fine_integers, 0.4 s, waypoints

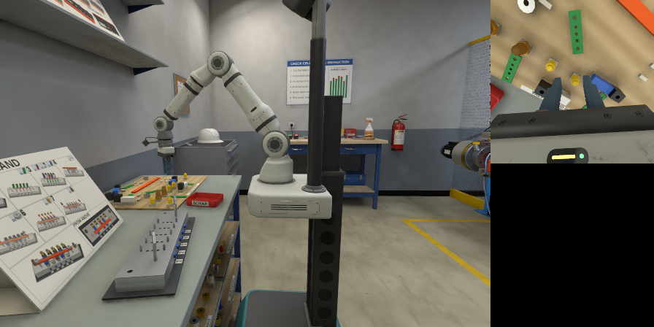R 571 -59 99, 0 0 -100, 64 -77 0, 32. Base. Camera 89 1102 347, 9 -98 -18, -100 -9 -2
57129,-5932,9910,29513,10756,2,3240,0,0,0

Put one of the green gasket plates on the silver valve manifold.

63272,-3241,8352,29253,11550,142,3240,-5,-2,-2
